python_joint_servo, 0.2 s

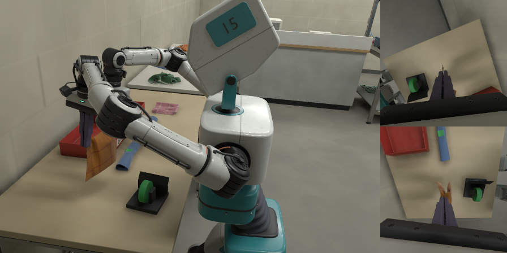R joints 121 21 -98 82 115 -89 -15, 493 -53 259, 11 10 -99, -96 25 -9, 2. L joints 120 12 -100 69 112 -96 -48, 522 60 259, 11 5 -99, 96 -25 9, 2. Torso joints 293. Base. Camera 65 945 770, 11 -90 -42, -99 -15 5
right.servo_j([2.113, 0.360, -1.713, 1.438, 2.015, -1.548, -0.254])
right.gripper.move(0.002)
left.servo_j([2.097, 0.204, -1.748, 1.211, 1.957, -1.681, -0.842])
left.gripper.move(0.002)
torso.move(0.293)
base.move(0.000, 0.000, 0.000)

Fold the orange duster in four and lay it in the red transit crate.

right.servo_j([2.121, 0.384, -1.680, 1.449, 2.008, -1.574, -0.372])
right.gripper.move(0.000)
left.servo_j([2.136, 0.219, -1.738, 1.270, 1.977, -1.691, -0.683])
left.gripper.move(0.000)
